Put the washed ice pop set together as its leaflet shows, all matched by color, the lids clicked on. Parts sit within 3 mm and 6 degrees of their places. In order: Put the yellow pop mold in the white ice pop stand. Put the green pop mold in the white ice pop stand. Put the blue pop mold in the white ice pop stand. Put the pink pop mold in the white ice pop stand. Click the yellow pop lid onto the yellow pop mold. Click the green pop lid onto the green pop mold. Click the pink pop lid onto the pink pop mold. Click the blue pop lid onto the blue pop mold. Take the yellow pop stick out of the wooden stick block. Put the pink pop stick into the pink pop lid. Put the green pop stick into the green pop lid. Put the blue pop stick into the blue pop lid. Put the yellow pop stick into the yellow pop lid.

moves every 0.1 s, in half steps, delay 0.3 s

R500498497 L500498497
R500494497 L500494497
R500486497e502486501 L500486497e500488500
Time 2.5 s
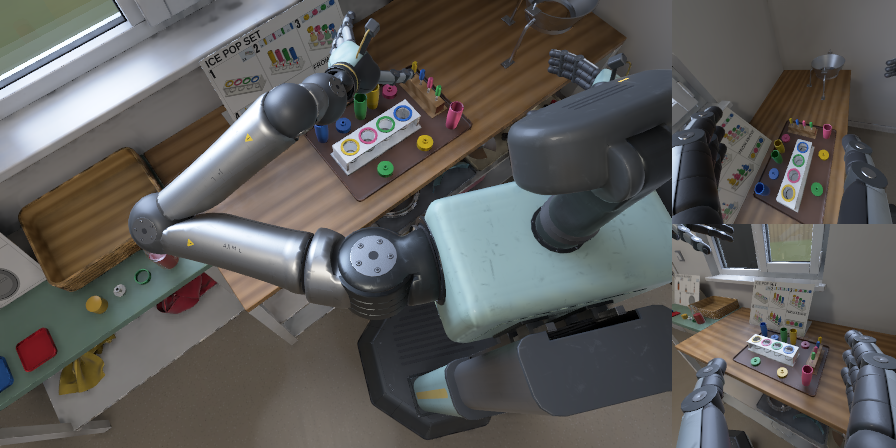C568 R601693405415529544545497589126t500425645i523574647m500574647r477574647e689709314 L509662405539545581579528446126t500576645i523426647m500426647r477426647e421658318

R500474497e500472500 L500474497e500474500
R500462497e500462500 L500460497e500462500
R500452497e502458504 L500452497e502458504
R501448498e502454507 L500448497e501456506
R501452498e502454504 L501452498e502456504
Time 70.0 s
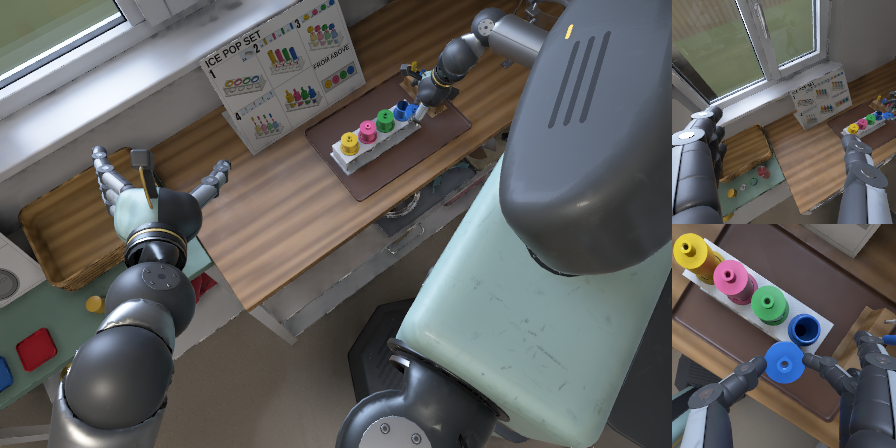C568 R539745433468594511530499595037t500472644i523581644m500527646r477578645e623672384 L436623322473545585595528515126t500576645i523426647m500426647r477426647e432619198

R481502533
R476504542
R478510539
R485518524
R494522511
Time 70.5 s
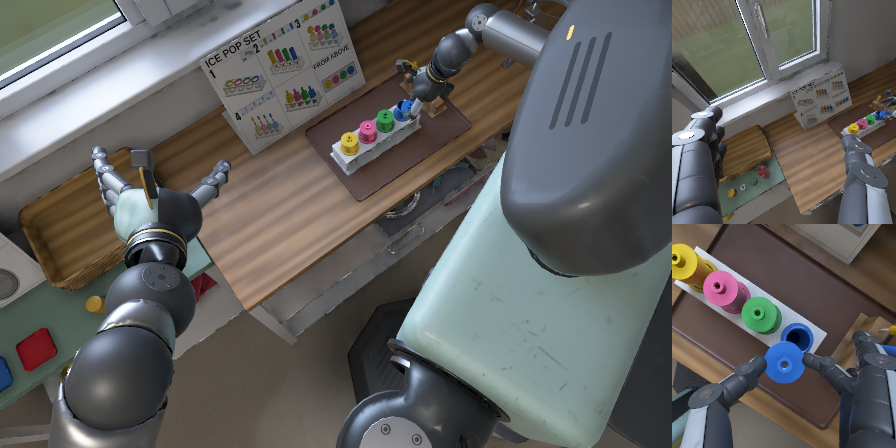C568 R535746440468594511530499595037t500472644i523580645m500527646r477578645e618672388 L436623322473545585595528515126t500576645i523426647m500426647r477426647e432619198

R500518500
R501516496
R500516497
R501516498
R503518497
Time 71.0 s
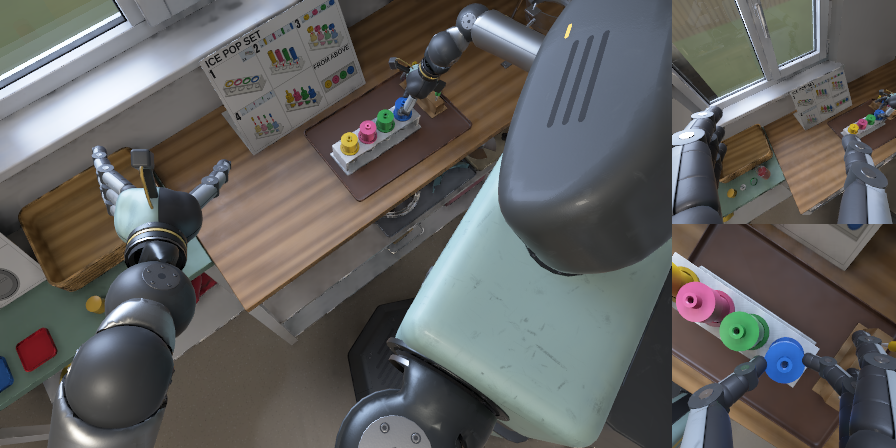C568 R533751443468594511530499595037t500472644i523580645m500527646r477578645e614674389 L436623322473545585595528515126t500576645i523426647m500426647r477426647e432619198

R501520498
hold
hold
hold
hold
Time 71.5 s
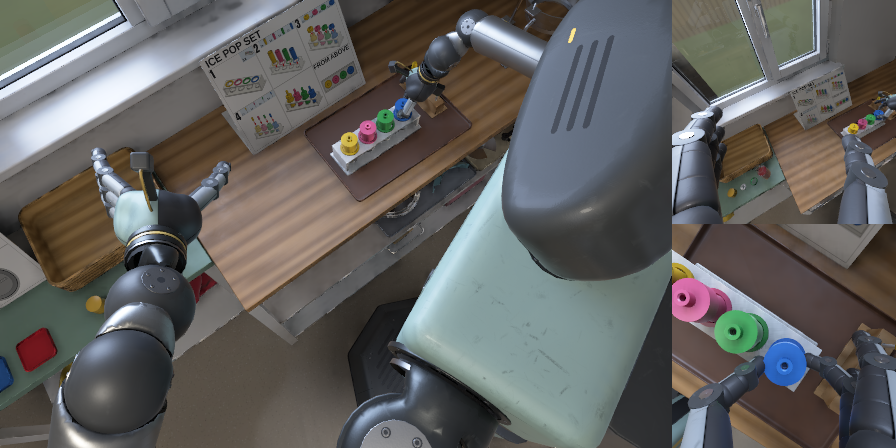C568 R532754444468594511530499595037t500473644i523580645m500527646r477578645e613675389 L436623322473545585595528515126t500576645i523426647m500426647r477426647e432619198

hold
R504506495
hold
hold
hold
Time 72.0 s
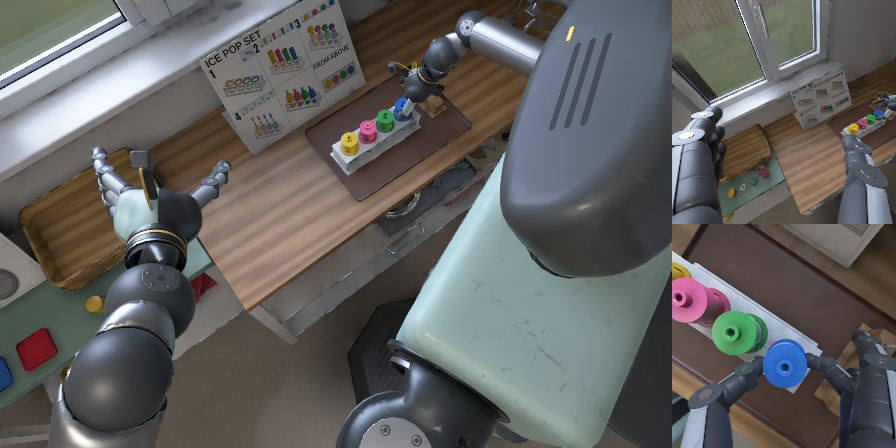C568 R532754444468594511530499595037t500472644i523580645m500527646r477578645e613675389 L436623322473545585595528515126t500576645i523426647m500426647r477426647e432619198

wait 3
Rt500531488i500499500m500453475
R503502497t500516496m500475492
R503498497t500499500i500501500m500499500
Ri500501500m500501500
hold
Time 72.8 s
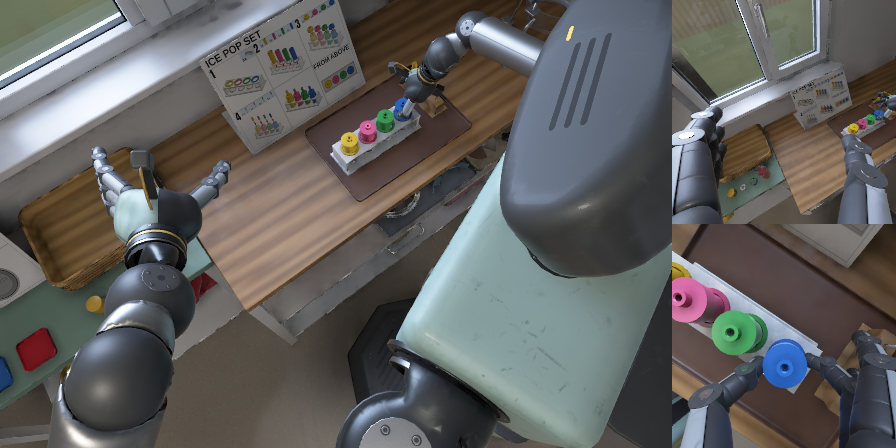C568 R532754444468594511530499595037t500472644i523579645m500527646r477578645e613675389 L436623322473545585595528515126t500576645i523426647m500426647r477426647e432619198

Rt500500499
Rt500499500m500501500
Rt500495500i500503499m500504500r500503499
R501496498t500492500i500512493m500507500r500512494
R501480498t500492501i500512492r500514492
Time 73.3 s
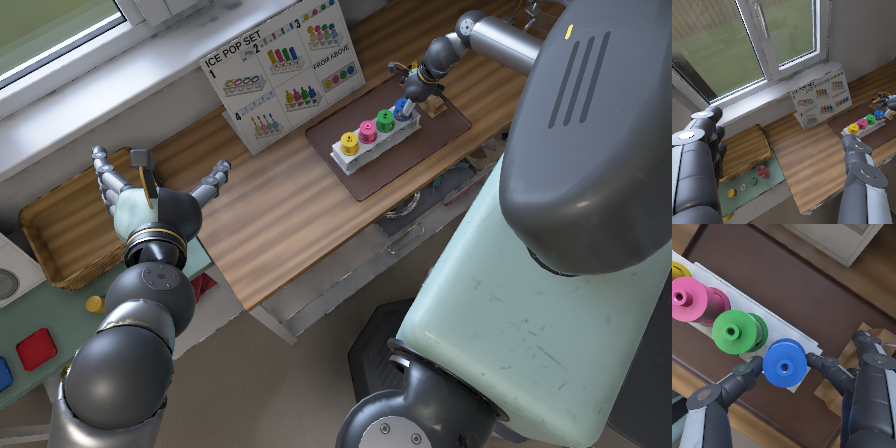C568 R533754444468594511530499595043t500470644i523580645m500530646r477578645e613675389 L436623322473545585595528515126t500576645i523426647m500426647r477426647e432619198

R503464500t500495501i500516488m500504500r500514492
R502460501i500513490r500513491
R500466500i500510492r500511492
R500480500i500506496r500507494
hold
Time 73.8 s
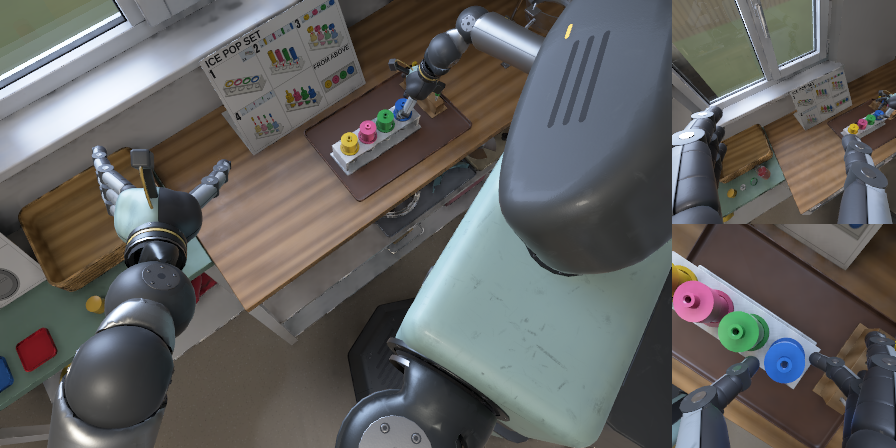C568 R533749444468594511530499595056t500462645i523594636m500536646r477593637e614673390 L436623322473545585595528515126t500576645i523426647m500426647r477426647e432619198

R501498498r500502498
Rr500503497
Rt500502500m500499500r500503497
Rt500505500m500495500
Rt500509500m500492500
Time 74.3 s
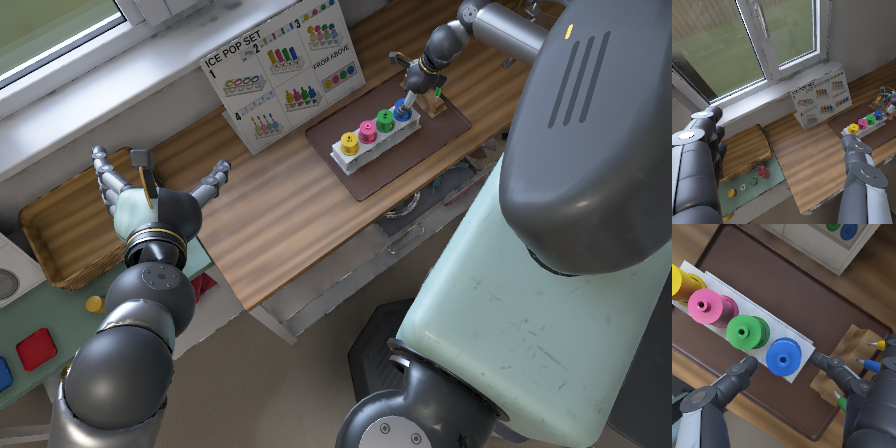C568 R533746444468594511530499595056t500462645i523602629m500536646r477600632e614673391 L436623322473545585595528515126t500576645i523426647m500426647r477426647e432619198

Rt500511500m500489500
Rt500512500m500488500
Rt500512500m500489500
Rt500508498i500499501m500489497r500502498
Rt500501500i500500499m500500501r500503497
Rt500501500m500500501
Rt500505499i500500499m500494499
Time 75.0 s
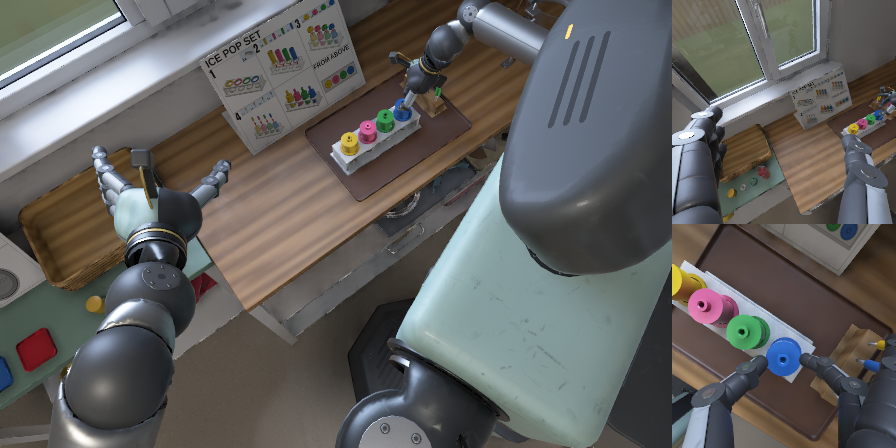C568 R533746444468594511530499595028t500476645i523602629m500522646r477599632e614673391 L436623322473545585595528515126t500576645i523426647m500426647r477426647e432619198

Rt500518494i500498502m500474489r500501499
Rt500501500i500501500m500499500r500504496
Rt500498501r500503498
R501508498r500505495
R501516498r500504496
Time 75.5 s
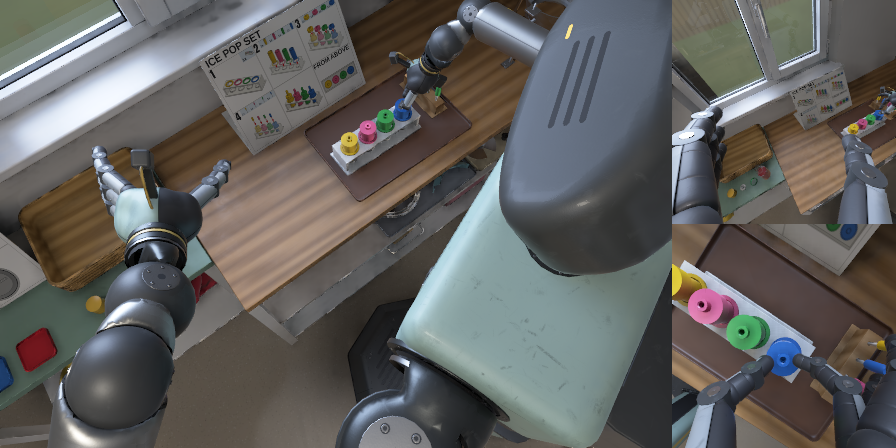C568 R533746444468594511530499595004t500486642i523601630m500507642r477598633e614673391 L436623322473545585595528515126t500576645i523426647m500426647r477426647e432619198

R501518498t500498501r500503497
R500514497
R502516494
R503522497t500498501
hold
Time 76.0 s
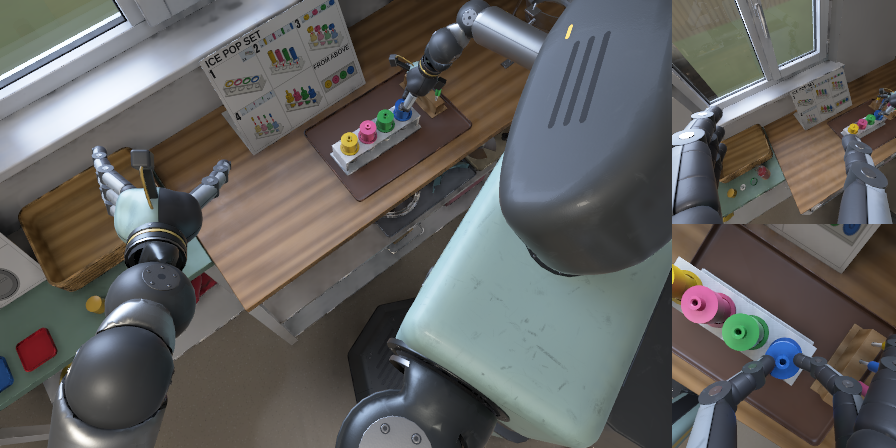C568 R533748444468594511530499595020t500481644i523603629m500518646r477602630e614673390 L436623322473545585595528515126t500576645i523426647m500426647r477426647e432619198

Rm500499500
Rt500502500i500498502m500493498r500498502
Rt500507498i500495504m500486495r500495505
R504520495t500509497i500494505m500484494r500494505
R504508498t500503500i500497503m500494498r500497503
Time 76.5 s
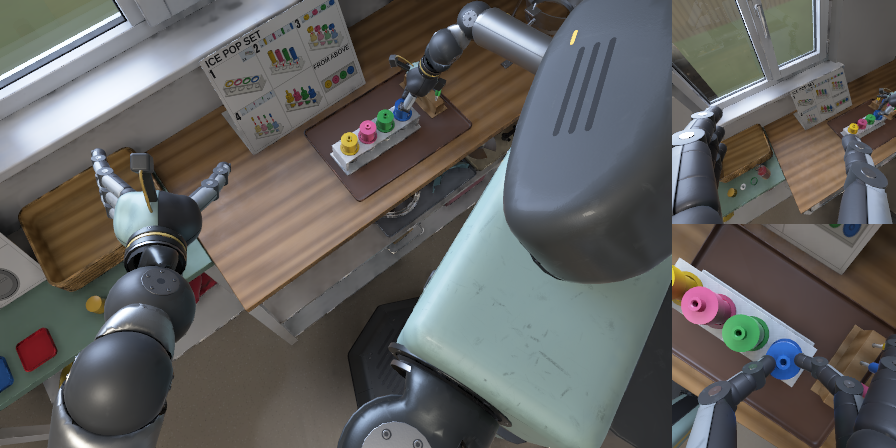C568 R532748444468594511530499595020t500481644i523603629m500519646r477602629e613674390 L436623321473545585595528515126t500576645i523426647m500426647r477426647e432619198

R506496499t500493502i500502498m500507501r500502498
R504494498t500485503i500505496m500515503r500505496
R503492497t500484503m500517503
R503478497t500487502m500512502r500504496
R503464500502500501500r500502498
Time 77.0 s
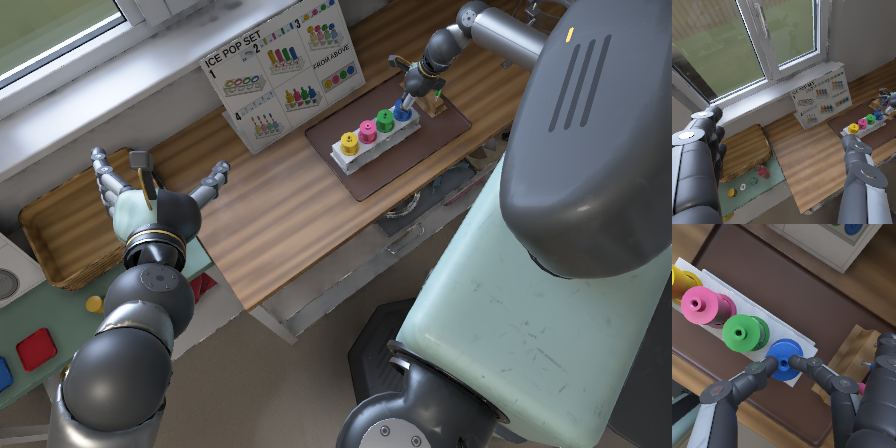C568 R533748444468594511530500595014t500483643i523599633m500514644r477599632e614674390 L436623322473545585595528515126t500576645i523426647m500426647r477426647e432619198

R505464509503504505500t500498500
R509476520507508511500r500503497
R516490541509512518500
R522500559512516523500
R525504567515518525500
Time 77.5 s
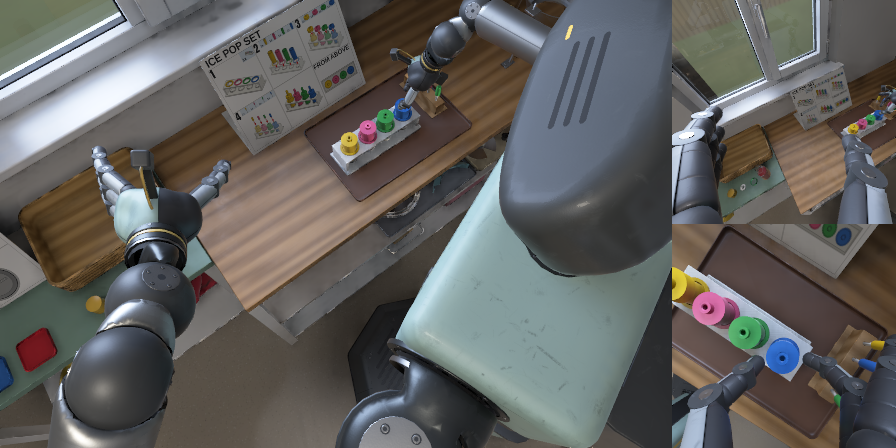C568 R533742446466593513532498595042t500469645i523603629m500529647r477600631e617672389 L436623322473545585595528515126t500576645i523426647m500426647r477426647e432619198

R524506569517518524500
R524504569517518524500
R524504569515520525500
R524506569515520525500
R521504563515518523500e489518488
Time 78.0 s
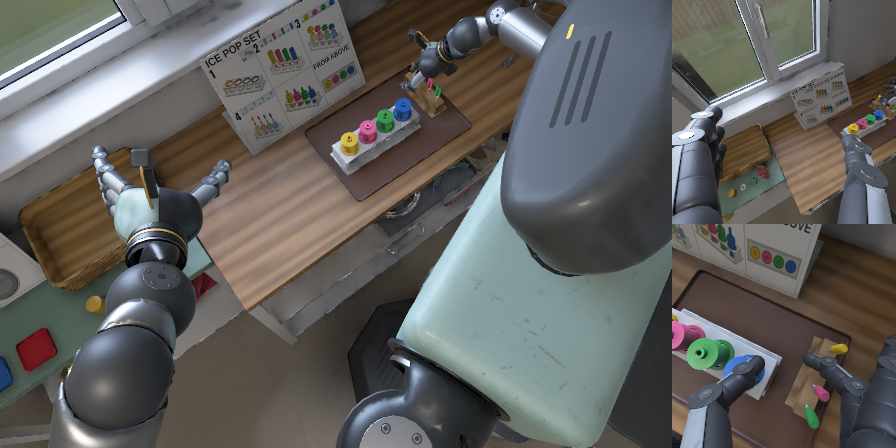C568 R538742463451582530546496589042t500469645i523603629m500529647r477601631e620676382 L436623322473545585595528515126t500576645i523426647m500426647r477426647e432619198

R516504547512514517500e489512494
R512502530508508512500
R507500513505504507500
hold
R500496497
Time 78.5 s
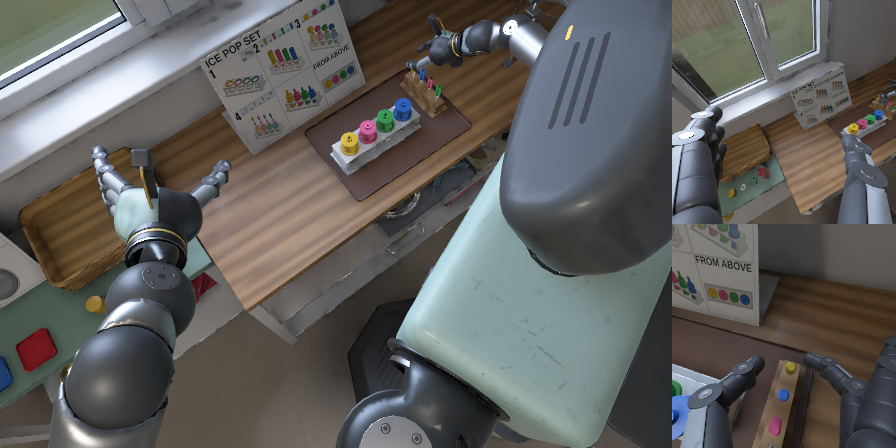C568 R543743479441567546560497580042t500469645i523603629m500529647r477601631e618680379 L436623322473545585595528515126t500576645i523426647m500426647r477426647e432619198

hold
R500500497t500502500m500498500r500502498
R501512493t500505500m500494500
R500524490t500506500
R500534490t500506500m500494500
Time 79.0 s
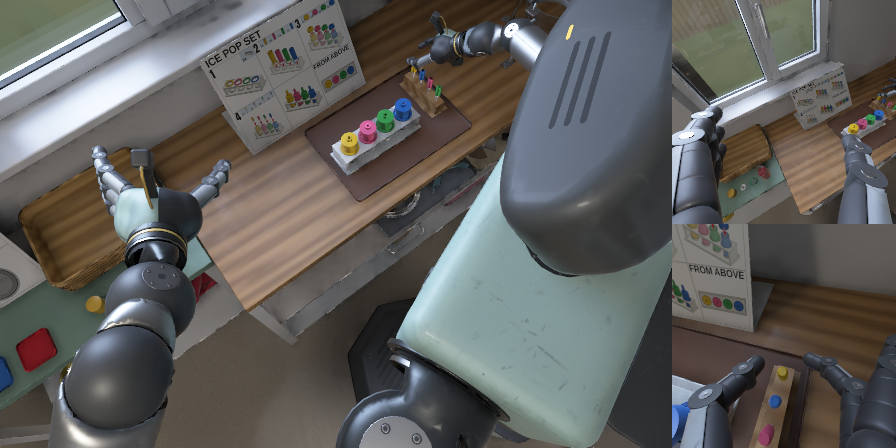C568 R544743481441565548561497579042t500469645i523603629m500529647r477601631e618680379 L436623322473545585595528515126t500576645i523426647m500426647r477426647e432619198

R501540493t500506500m500494500
R501534496t500506500m500494500
R501522498t500506500m500494500
R501510498t500506500m500494500
Rt500505500m500494500
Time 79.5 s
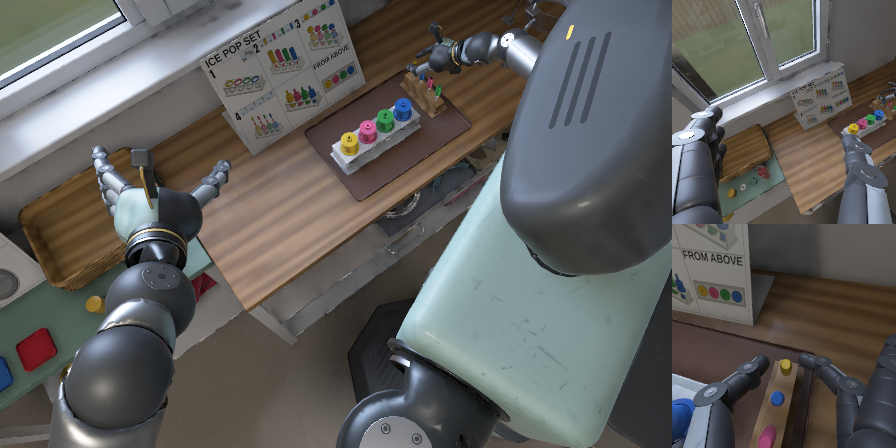C568 R544752479441565548561497580027t500476645i523603629m500521647r477600632e615683378 L436623322473545585595528515126t500576645i523426647m500426647r477426647e432619198

Rt500505500m500494500
Rt500505500m500494500
Rt500506500m500497500
Rt500506498i500499501m500491496r500502498
Rt500511495i500496503m500482491r500499501
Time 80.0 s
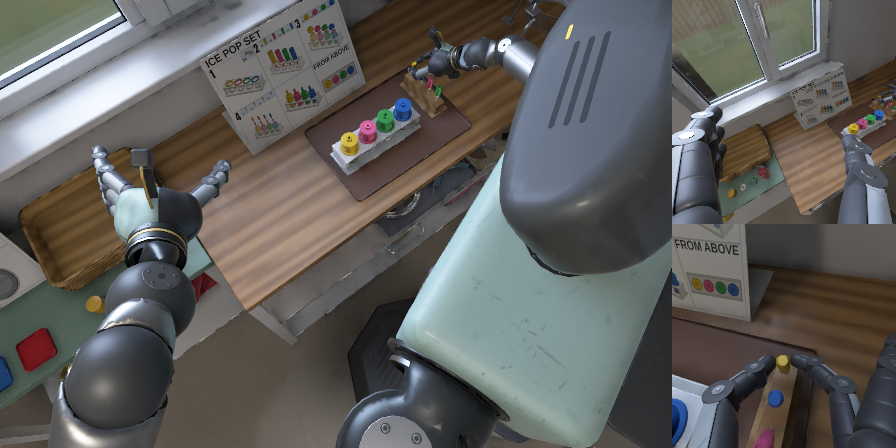C568 R544754479441565548561497579013t500483645i523603629m500513647r477600632e614683378 L436623322473545585595528515126t500576645i523426647m500426647r477426647e432619198

R501496498t500515492i500493506m500474486r500496504
R501478498i500493505m500476487r500494505
R501456498t500516493i500494505m500475487r500493505
R501434496i500494505r500493505
R496424492500496500500i500493504
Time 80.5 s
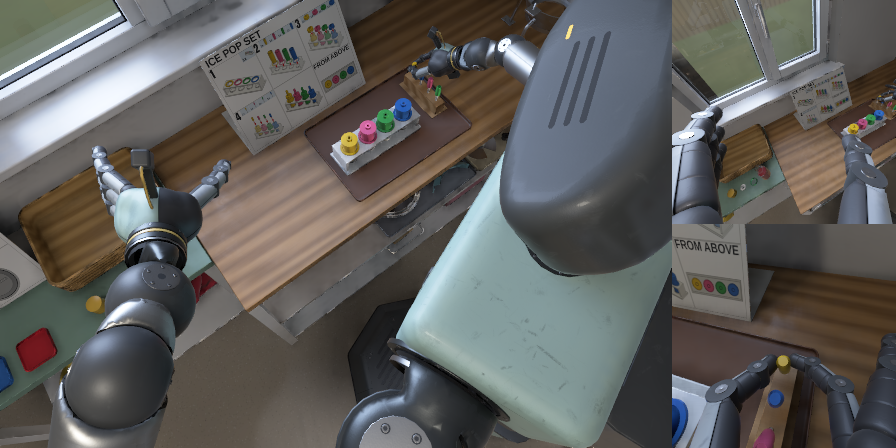C568 R544754479441565548561497579008t500486645i523598633m500512646r477597634e615683378 L436623322473545585595528515126t500576645i523426647m500426647r477426647e432619198

R482434475500492500500i500494504r500495503
R466452457502490501500i500495503r500496503e519494490
R450470438502490501500i500493504r500496502e512504482
R438478424500488500500
R435482418499488502500r500499500
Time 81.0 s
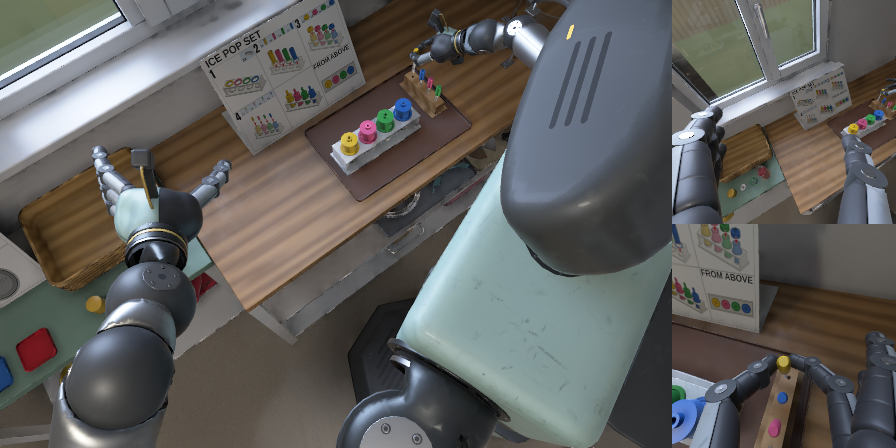C568 R541737476439565546558497582008t500486644i523589640m500512646r477588640e621680376 L436623322473545585595528515126t500576645i523426647m500426647r477426647e432619198

R435480418499488502500i500496502r500497501
R435482418500486500500r500496502
R434482420500486500500
R434482420500488500500i500498501r500495502e492510488
R435480418502488501500e490510490
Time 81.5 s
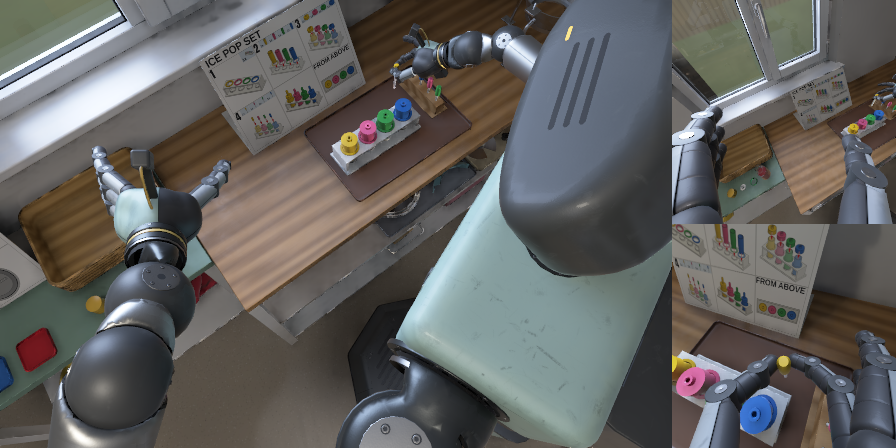C568 R524732455435565539549497587008t500486644i523582644m500512646r477584642e621683369 L436623322473545585595528515126t500576645i523426647m500426647r477426647e432619198

R435482418500486503500
R435482421499486502500
R437480423499488502500
R441484426500488500500
R456486443500490500500
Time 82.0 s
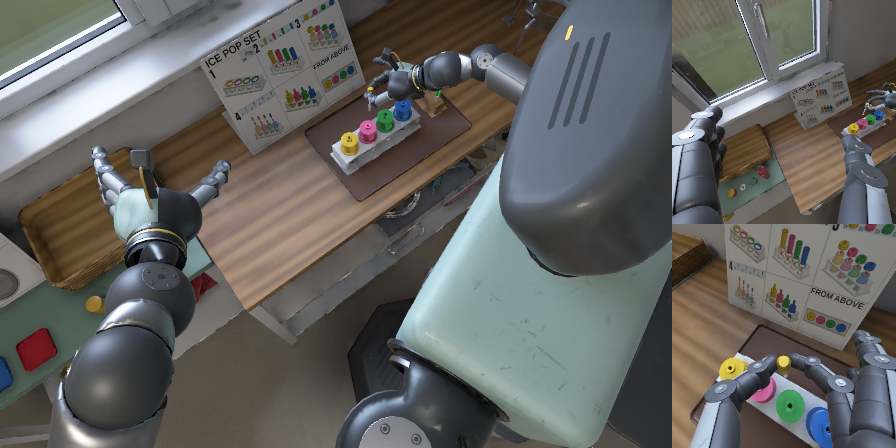C568 R506728433430564531538496593008t500486644i523580645m500512646r477578645e618687366 L436623322473545585595528515126t500576645i523426647m500426647r477426647e432619198

R472490462499494502500
R488496480
R498498493500498500500
hold
hold
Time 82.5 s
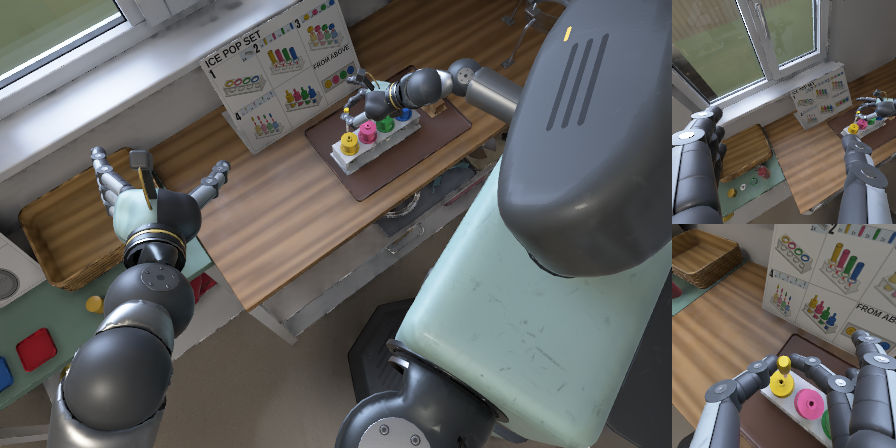C568 R493724418428564525530497595008t500486644i523579645m500512646r477578645e613690364 L436623322473545585595528515126t500576645i523426647m500426647r477426647e432619198

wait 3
R503500500
hold
hold
R503498500
hold
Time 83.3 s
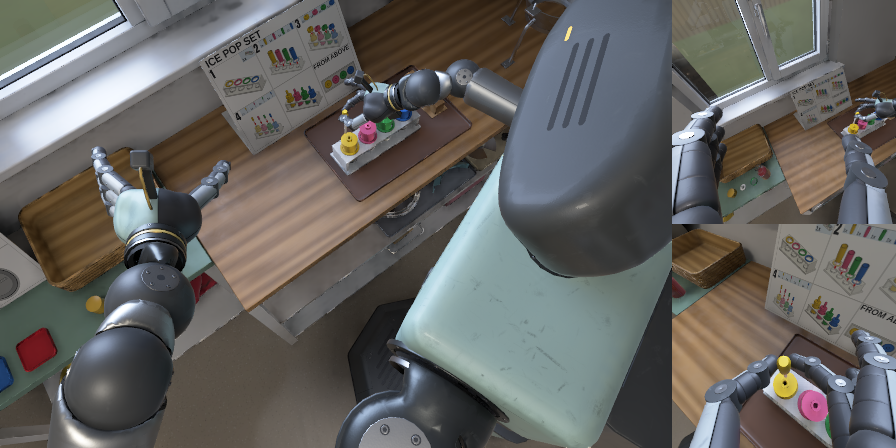C568 R493725418428565525530497595008t500486644i523579645m500512646r477578645e613690364 L436623322473545585595528515126t500576645i523426647m500426647r477426647e432619198

R503498497502500501500
R505500497503500505500
R507500495504500508500
R507500495505502509500
R507502495505502509500
R507504498506500508500
R504508498503500505500
